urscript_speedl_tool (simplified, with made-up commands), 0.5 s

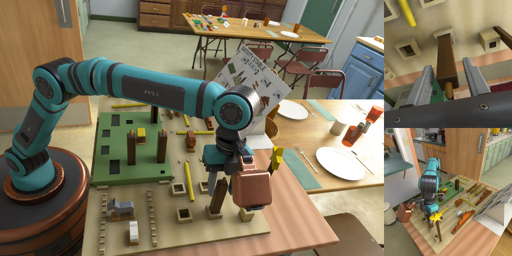R 143 491 405, 4 98 -20, 99 0 17, 44. Base. Camera 1530, 8 60 80, 99 -14 0

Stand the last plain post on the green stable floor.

speedl(in_tool([0.000, 0.000, 0.001, 0.00, 0.00, 0.00]), a=5)
rq_move(255)
set_base([0.000, 0.000, 0.000])
